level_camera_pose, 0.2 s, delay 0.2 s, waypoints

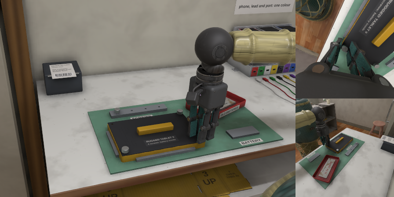R 161 463 693, 0 100 0, -56 0 83, 24. Camera 513, 2 47 88, 100 -5 0
R540616423500600500444500583024

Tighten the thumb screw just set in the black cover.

R540616423500600500401500513024
